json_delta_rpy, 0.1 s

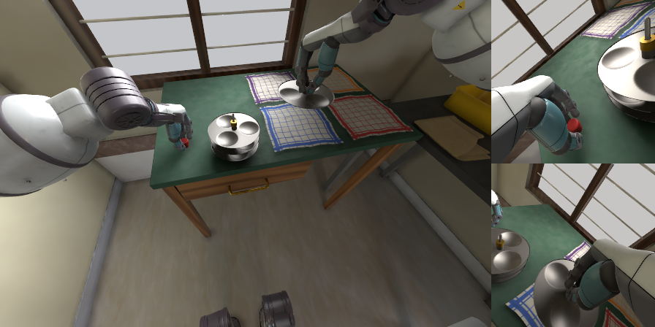R 632 -290 987, 0 0 -100, 96 26 0, 1, tips 21 49 153, 33 66 154, 9 75 154. L 669 93 832, 0 0 -100, -96 26 0, 29, tips 21 -33 153, 34 -84 154, 9 -80 155. Base. Head -14 54. Camera 247 -17 1228, 57 -14 -81, -24 -97 0

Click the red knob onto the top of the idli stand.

{"right": {"grip": 0.00}, "left": {"grip": 0.18, "thumb": {"thumb_x": 0.1, "thumb_y": -1.6, "thumb_z": 0.0}, "index": {"index_x": 0.0, "index_y": 1.4, "index_z": 0.0}, "middle": {"middle_x": 0.0, "middle_y": 2.1, "middle_z": 0.0}}}
